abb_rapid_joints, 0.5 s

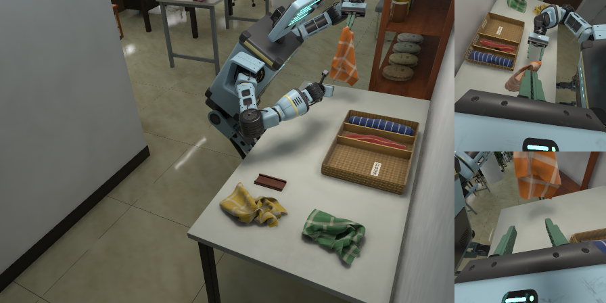R joints 104 65 -65 125 132 -43 -48, 428 -103 974, 1 94 -34, 100 0 1, 60. L joints 146 43 -67 94 134 -80 -24, 461 102 1198, 1 -77 -64, -100 0 -1, 2. Torso joints 299. Base. Camera 811 -1714 1825, -41 69 -60, 88 47 -7
T_ROB_R: MoveAbsJ [104.0,64.5,-64.6,125.2,132.3,-43.2,-48.2], vmax, fine, tool0;
T_ROB_R: g_MoveTo 59.6;
T_ROB_L: MoveAbsJ [146.1,43.4,-66.7,93.7,134.4,-80.2,-23.8], vmax, fine, tool0;
T_ROB_L: g_MoveTo 2.0;
Set_torso [299.1];
Set_base [0.0,0.0,0.0];

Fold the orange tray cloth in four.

T_ROB_R: MoveAbsJ [112.0,66.9,-70.4,133.2,114.6,-31.3,-23.5], vmax, fine, tool0;
T_ROB_R: g_MoveTo 53.6;
T_ROB_L: MoveAbsJ [149.0,45.5,-69.9,97.7,129.1,-74.9,-14.1], vmax, fine, tool0;
T_ROB_L: g_MoveTo 0.0;
Set_torso [300.4];
Set_base [0.0,0.1,0.0];
